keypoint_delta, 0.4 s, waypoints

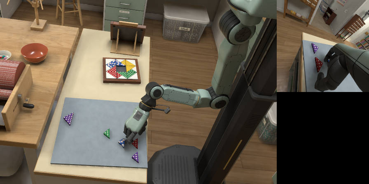R 130 1139 881, 0 100 0, -62 0 -79, 28, tips 22 23 129, 22 89 131, 8 53 89, -13 48 80. Base. Camera 1169, 9 68 73, 99 -13 0

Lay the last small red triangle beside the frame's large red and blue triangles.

R498512495500500500500499500t500500500i500500500m500500500r500500500 B500500500
